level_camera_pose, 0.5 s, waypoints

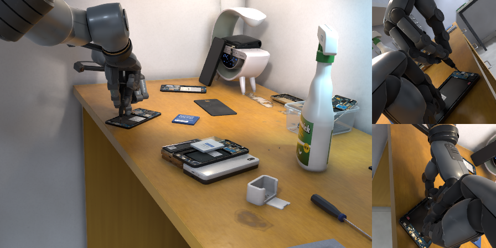R -142 316 1068, 0 100 1, 22 -1 98, 0, tips 21 40 122, 24 52 124, 6 56 125, -14 43 56. L -122 361 1130, 26 88 -39, -48 47 74, 0, tips 23 -44 81, 23 -38 119, 6 -44 75, -13 -40 67. Base. Camera 377, 1 32 95, 100 -4 0
R465579517500600501522499598000t500500500i500500500m500500500r500500500 L469590532526588461452547574000t500500500i500500500m500500500r500500500 B500500500

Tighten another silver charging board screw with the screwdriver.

R467580516500600500597500522000t500522490i499490496m500484492 L469592533526588461452547574000t500500499i500503498m500500501
